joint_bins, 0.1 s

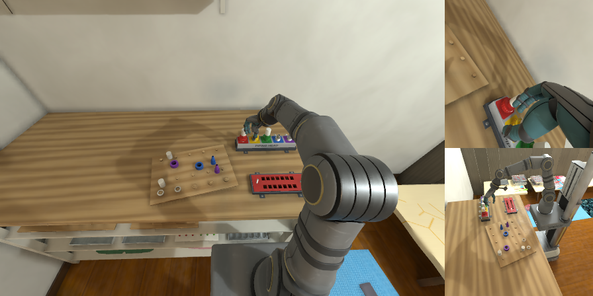R joints 15 10 12 98 22 40 -40, 538 23 128, 1 0 -100, 92 39 1, 32, tips 13 17 105, 20 61 105, 6 62 105. Torso joints 449. Base. Camera 20 156 583, 70 -2 -72, -3 -100 0

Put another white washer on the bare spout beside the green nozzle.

122 121 132 139 126 122 135 103 128 128 128 128 128 128 128 128 128 128 128 128 128
